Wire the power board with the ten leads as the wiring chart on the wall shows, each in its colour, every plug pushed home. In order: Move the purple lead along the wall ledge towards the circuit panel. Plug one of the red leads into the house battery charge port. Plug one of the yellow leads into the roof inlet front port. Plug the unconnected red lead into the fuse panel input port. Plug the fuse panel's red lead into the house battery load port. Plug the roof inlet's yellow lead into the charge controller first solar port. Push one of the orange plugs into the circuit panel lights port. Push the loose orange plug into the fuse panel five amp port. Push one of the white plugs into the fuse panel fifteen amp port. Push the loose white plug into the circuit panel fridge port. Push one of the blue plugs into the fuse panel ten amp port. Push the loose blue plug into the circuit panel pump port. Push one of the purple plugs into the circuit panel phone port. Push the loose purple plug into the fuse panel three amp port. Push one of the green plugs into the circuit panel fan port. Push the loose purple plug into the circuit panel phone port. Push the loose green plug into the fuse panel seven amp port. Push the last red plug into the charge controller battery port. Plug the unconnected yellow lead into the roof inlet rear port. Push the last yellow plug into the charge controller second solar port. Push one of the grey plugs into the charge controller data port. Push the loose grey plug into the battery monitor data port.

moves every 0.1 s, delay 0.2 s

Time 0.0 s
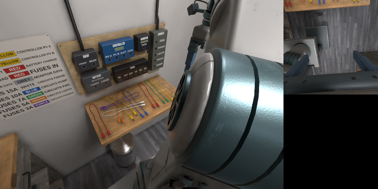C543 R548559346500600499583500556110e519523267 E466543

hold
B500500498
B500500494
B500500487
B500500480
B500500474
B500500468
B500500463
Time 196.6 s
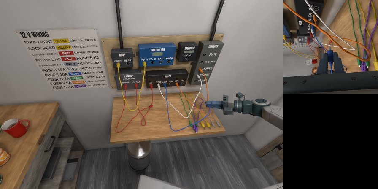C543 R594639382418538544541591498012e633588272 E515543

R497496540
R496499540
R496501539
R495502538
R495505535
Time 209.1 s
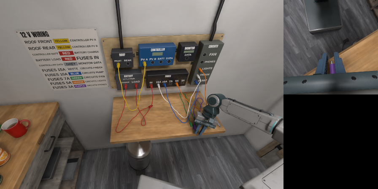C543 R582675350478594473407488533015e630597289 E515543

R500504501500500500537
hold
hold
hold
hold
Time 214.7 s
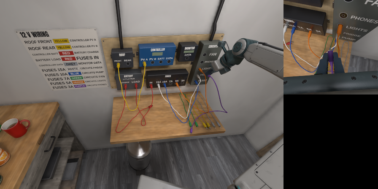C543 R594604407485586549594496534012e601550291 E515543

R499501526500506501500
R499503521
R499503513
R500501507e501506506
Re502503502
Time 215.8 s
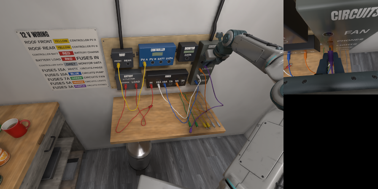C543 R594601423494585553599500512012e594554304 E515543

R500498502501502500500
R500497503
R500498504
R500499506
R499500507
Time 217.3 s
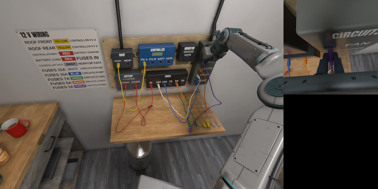C543 R593600430495584554600500509012e591557311 E515543

R500500502501500500500
R500500498499500500500
R500500497
R500500497
hold
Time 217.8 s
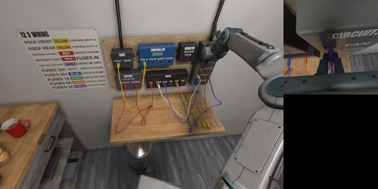C543 R593600429495584554600500510012e592557309 E515543

hold
R499500499499500500513
hold
R500497498
R501494495
R502489486
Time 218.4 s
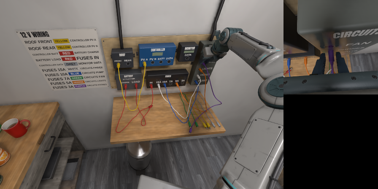C543 R593600429495584553600500509025e592556310 E515543

R502488476500498500503
R500494469500493500500e513487470
R498504465500486500500e520493467
R495518466500478500500
R492529467500472500500
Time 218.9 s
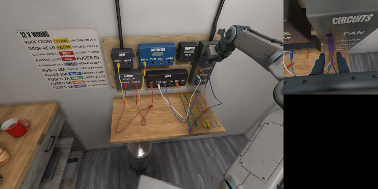C543 R594596420493584553599500514028e594551301 E515543

R489536467499467500500
R488540465499464500500
R488541464500463501500e537537490
R488541464500463501500e534540494
R489542466500463500500
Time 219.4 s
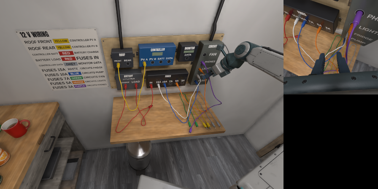C543 R589611401468585542579499561028e610558289 E515543

R488542468500463500500
R487542469499463500500
R488541470499463500500
R489539472500465500500
R490537473500466500500e506530513
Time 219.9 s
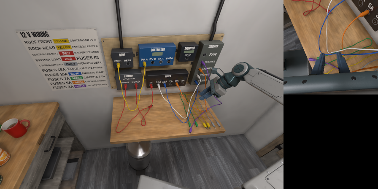C543 R583633383448585512523500597028e623577289 E515543

R490538472500466500500
R489540472500465500500
R490539472500466499500
R492535474500468499500
R494526481500476500500
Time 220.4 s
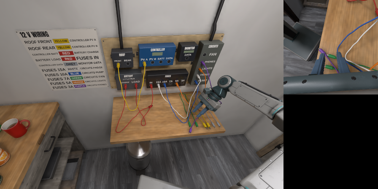C543 R578654368451584479459499591028e626592296 E515543

R496516488500485500500
R498507494500493499500
hold
R500500500
hold
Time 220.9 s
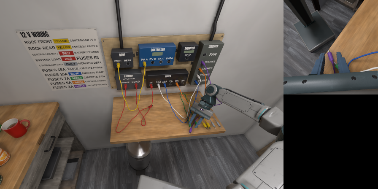C543 R575666359463585462428500569028e625598300 E515543

R500500499500500500484
R499502495499496501500e501505500
R497505490499491501500e500507503
R494510483499485501500e500507503
R492514479499482500500e499506504
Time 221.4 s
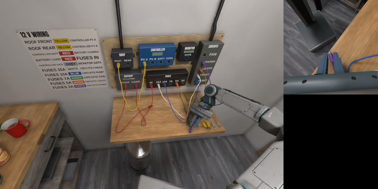C543 R574667357464584460425500566012e625598301 E515543

R493517484499487500500
R496517492500493500500
R499515497
R500513499
R500509500
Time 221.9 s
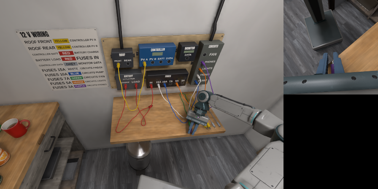C543 R572675350474584452412500548012e625602302 E515543

R500504500500500500540
R500501500
hold
hold
hold
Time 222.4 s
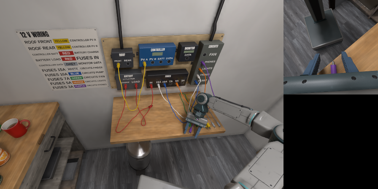C543 R572678350474584452412500548052e625604303 E515543

R500498500
R500496500500500500476
R501490502
R502483505
R505479513
R508479518e494495508
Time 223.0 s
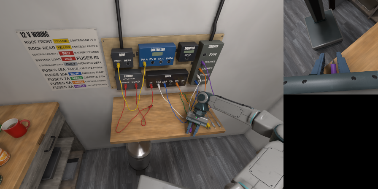C543 R572675351474584452412500548028e625603303 E515543

R507484517
R505489512
R503494506
hold
hold
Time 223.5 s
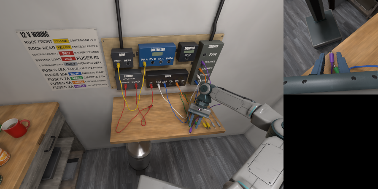C543 R575666358474584452412500548028e622600306 E515543

R503505505502500499484
R507510509505500498500
R509516511506500497500
R508520510506501497500
R504519507
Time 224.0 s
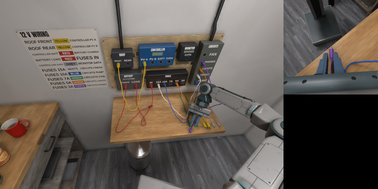C543 R577669361475586456412500548012e622600306 E515543

R502515502501500499500
R500512500
R500510499500500499540
R500511499
R500512503
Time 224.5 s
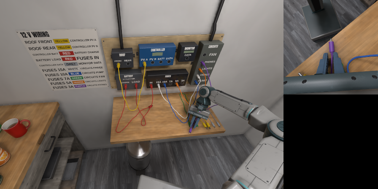C543 R579676364477589459413500548016e622603308 E515543

hold
R503510504501501498500
hold
R500497499
R499493500e501498498
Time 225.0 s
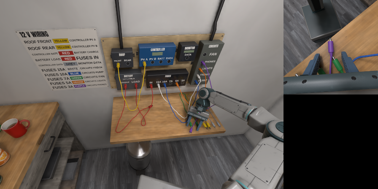C543 R579678363477588459412499548052e622604307 E515543

R499487499500500500476e501495497
R496480494e502489494
R492476489e502484492
R492478489e502486492
R493485491
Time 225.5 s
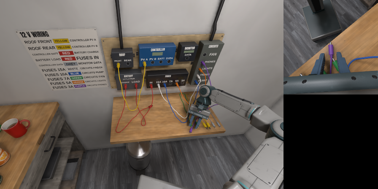C543 R577672361478589460412500548028e622602306 E515543

R496492495
hold
hold
hold
R500504500498504501505
R500509500497509502500
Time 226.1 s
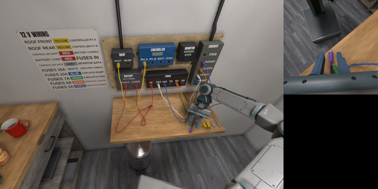C543 R575666358478589460412500548028e623597303 E515543

R500515500495514503500
R500519500494517504500
R500518500496513503500
R500514500498507501500
R500511499
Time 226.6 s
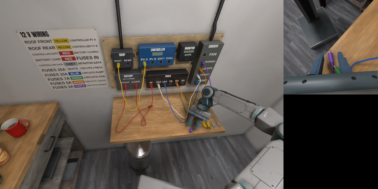C543 R575672358466585459423500564033e625602302 E515543

R500510500
R500506500
R500503500500500500467e501506500
hold
R500500500
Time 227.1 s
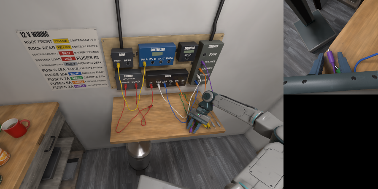C543 R575678358463584460427501568033e625605302 E515543

hold
R500499500
R500495500
R500490501500501500500
R499484503500505500500
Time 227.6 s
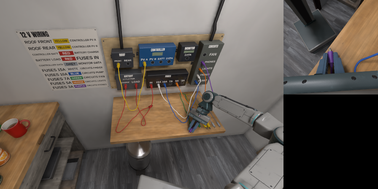C543 R575678358463584460427501568012e626606302 E515543

R499479506500510500500
R499476512500519500500
R499475518500528500500
R499475520500532500500e506486482
R498477521500533501500
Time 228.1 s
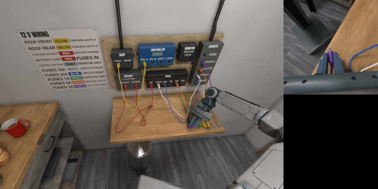C543 R575669361457584466439501579012e626601300 E515543

R498477521501534501500
R499476522501535500500
R499475521500536500500
R499475521500536500500e495468483
R500476520500535500500e492466485
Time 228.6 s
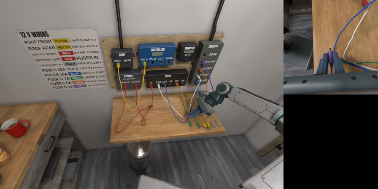C543 R574656372446584498497500600012e628590290 E515543

R500477518500534500500e487463488
R501477518500534500500
R500476519500535500500
R500476519499534500500
R500477519499533499500
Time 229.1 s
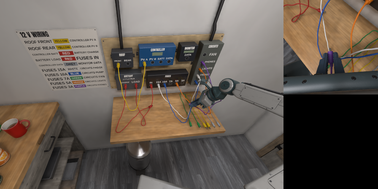C543 R573644383456584531558500581012e622570283 E515543

R501478522499534499500
R500478525500534500500
R499481529500528500500
R499486532500520499500
R498496534500512499500
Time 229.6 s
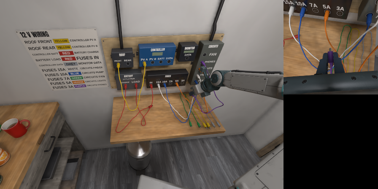C543 R574632394483585550595501531012e597545287 E515543

R497505534e494513529
R497515533500501500500
R497520530
R497521523
R498518515
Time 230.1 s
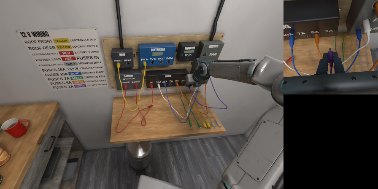C543 R572631412494585552599500511012e587547302 E515543

R499513509
R500508505
hold
hold
R500500499
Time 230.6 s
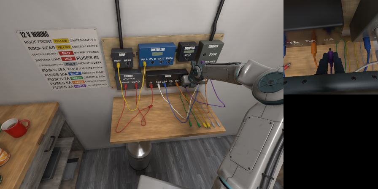C543 R571639420494585552599500511012e586553310 E515543

hold
hold
hold
hold
hold
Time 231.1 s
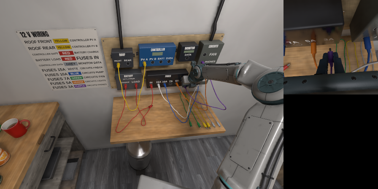C543 R571640420494585553599500511012e586553310 E515543

hold
hold
hold
hold
hold
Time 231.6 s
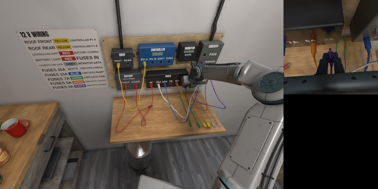C543 R571639420494585552599500511012e586553310 E515543

hold
hold
hold
hold
hold
